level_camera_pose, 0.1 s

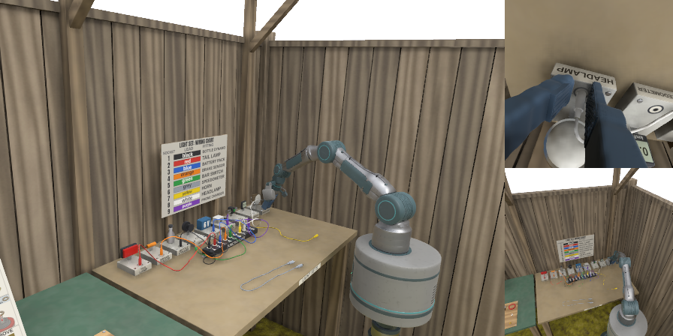R 109 737 2118, -34 93 16, -56 -6 -82, 20. Base. Camera 1619, 1 23 97, 100 -5 0
R527684779466593516444494418020 B500500500

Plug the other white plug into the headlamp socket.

R529680778469594515444495417020
